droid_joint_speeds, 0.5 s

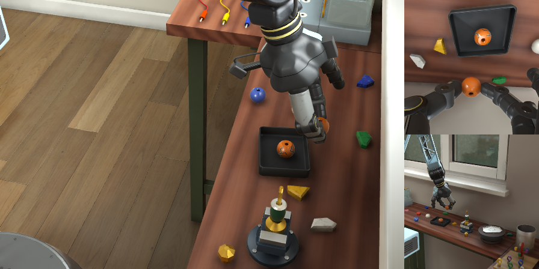R joints -18 35 -1 114 -33 10 -40, 744 186 112, 41 2 -91, 0 100 3, 26, tips 0 -26 176, 30 95 176, 0 23 178, -30 100 174. Torso joints 527. Camera 695 -502 688, -16 72 -68, 98 22 0

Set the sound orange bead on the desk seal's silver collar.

[0.58, -0.18, 0.34, 0.18, 0.42, -0.04, -1.01, 0.93, 0.000, 0.000, 0.000, 0.000, 0.000, 0.000, 0.000, 0.000, 0.000, 0.000, 0.000, 0.000, 0.002]
